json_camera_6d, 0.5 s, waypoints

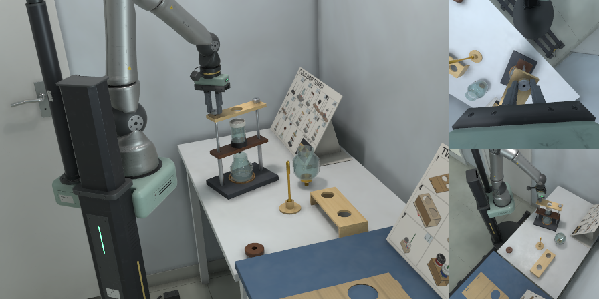R -34 -133 1863, 9 91 41, -89 -12 45, 26. Base. Camera 954, -9 -91 -41
{"arm": {"position": [-0.034, -0.133, 1.863], "rotation": [-0.457, 0.405, -0.792, -0.885, -0.119, 0.450], "gripper": 0.026}, "base": [0.000, 0.000, 0.000]}

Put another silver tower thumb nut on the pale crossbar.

{"arm": {"position": [-0.034, -0.133, 1.863], "rotation": [-0.457, 0.405, -0.792, -0.885, -0.119, 0.450], "gripper": 0.038}, "base": [0.000, 0.000, 0.000]}
